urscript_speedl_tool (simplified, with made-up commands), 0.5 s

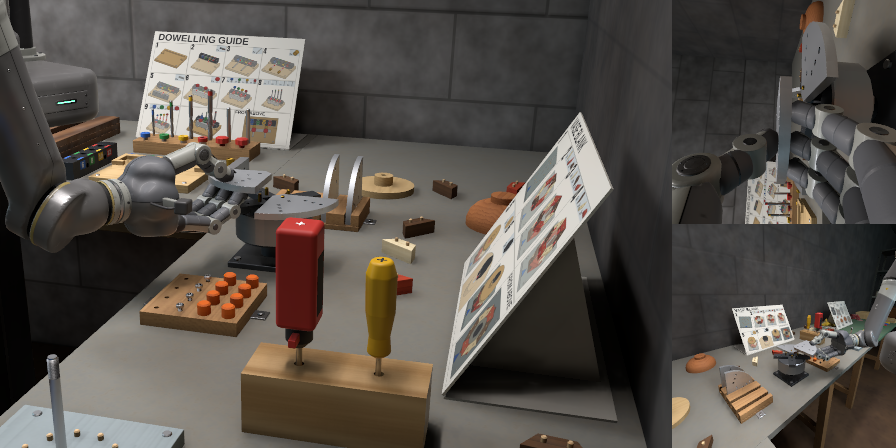R -164 335 1137, 68 7 73, -3 100 -7, 4, tips 0 -15 175, 30 12 178, 0 12 178, -30 13 178. Camera 478, 1 33 95, 100 -3 0

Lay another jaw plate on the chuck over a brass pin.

speedl(in_tool([0.000, 0.025, -0.003, 0.01, 0.04, 0.04]), a=5)
rq_move(255)
set_thumb([0.000, 0.000, 0.000])
set_index([0.000, 0.000, 0.000])
set_middle([0.000, 0.000, 0.000])
set_ring([0.000, 0.000, 0.000])
